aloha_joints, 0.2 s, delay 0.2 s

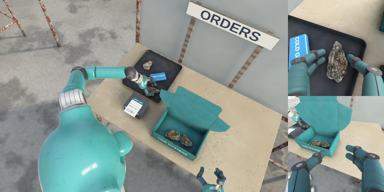R joints 25 45 12 109 86 -76 56, 495 -255 1004, 49 72 -50, 83 -56 0, 50, tips 0 -34 145, 12 33 147, -12 33 147. L joints 15 59 -11 107 59 -54 80, 497 350 832, 59 -26 -77, -53 -84 -12, 55, tips 0 37 145, 12 -35 146, -12 -36 147. Torso joints 477. Base. Camera 82 -283 2031, 25 44 -86, 91 -40 5
[0.259, 1.037, -0.192, 1.871, 1.023, -0.944, 1.399, 0.43, 0.000, 0.037, 0.145, 0.012, -0.035, 0.146, -0.012, -0.036, 0.147, 0.431, 0.788, 0.203, 1.909, 1.509, -1.331, 0.983, 0.39, 0.000, -0.034, 0.145, 0.012, 0.033, 0.147, -0.012, 0.033, 0.147, 0.477, 0.000, 0.000, 0.000]

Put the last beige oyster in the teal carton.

[0.257, 1.024, -0.205, 1.849, 1.019, -0.924, 1.375, 0.43, 0.000, 0.036, 0.145, 0.012, -0.035, 0.146, -0.012, -0.036, 0.147, 0.432, 0.788, 0.202, 1.908, 1.509, -1.331, 0.984, 0.40, 0.000, -0.035, 0.146, 0.012, 0.033, 0.147, -0.012, 0.033, 0.147, 0.477, 0.000, 0.000, 0.000]
